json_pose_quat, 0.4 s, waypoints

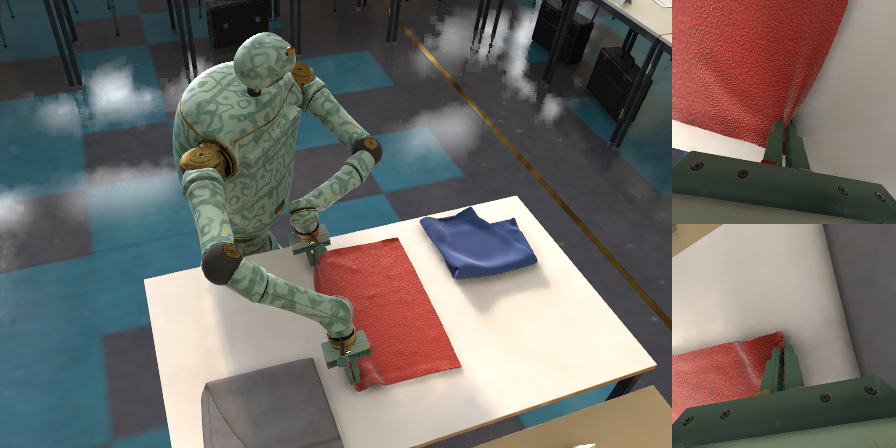R 596 -405 816, 34 -11 -93, -73 -66 -18, 4. L 325 -99 814, 12 11 -99, -74 -65 -16, 6. Base. Camera 862 -1176 2150, -29 65 -70, 90 44 4
{"right": {"position": [0.596, -0.405, 0.816], "rotation": [0.020, -0.893, 0.413, -0.180], "gripper": 0.004}, "left": {"position": [0.325, -0.099, 0.814], "rotation": [0.075, -0.908, 0.412, -0.031], "gripper": 0.006}, "base": [0.000, 0.000, 0.000]}

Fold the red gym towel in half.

{"right": {"position": [0.598, -0.402, 0.814], "rotation": [0.030, -0.890, 0.416, -0.184], "gripper": 0.005}, "left": {"position": [0.328, -0.095, 0.811], "rotation": [0.084, -0.907, 0.412, -0.035], "gripper": 0.005}, "base": [0.000, 0.000, -0.001]}
